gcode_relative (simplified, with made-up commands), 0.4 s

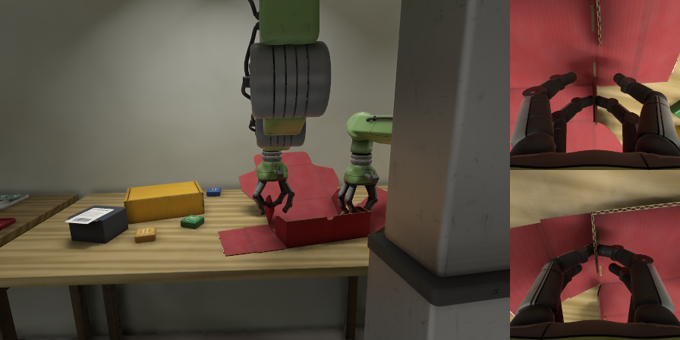R 464 -128 56, 0 0 -100, -1 100 0, 0, tips 18 -5 145, 18 8 138, -18 30 147, -18 -30 147. L 518 129 71, 0 1 -100, -3 100 1, 53, tips 18 35 147, 18 -35 146, -18 -7 140, -18 7 140. Base. Camera -373 316 402, 96 -15 -23, -16 -99 -3

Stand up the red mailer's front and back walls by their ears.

T1 G91 G1 X-0.3 Y-0.3 Z0.1
T2 G91 G1 X-27.4 Y-1.7 Z-20.9 A0.0 B0.0 C0.0 S52.9
